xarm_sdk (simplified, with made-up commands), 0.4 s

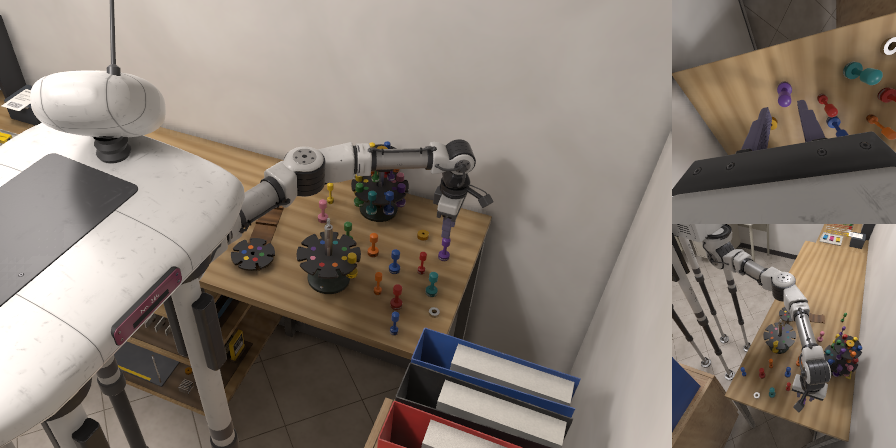R 817 -373 108, 0 -1 -100, -100 -9 0, 38. Base. Camera -402 -706 1256, 65 35 -68, 48 -88 0
arm.set_servo_cartesian([816.7, -373.1, 107.9, -179.9, -0.4, -84.7])
arm.set_gripper_position(290)
base.move(0.0, 0.0, 0.0)

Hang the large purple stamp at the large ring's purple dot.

arm.set_servo_cartesian([816.5, -373.0, 71.6, -179.9, -0.4, -84.7])
arm.set_gripper_position(81)
base.move(-0.1, 0.2, 0.0)
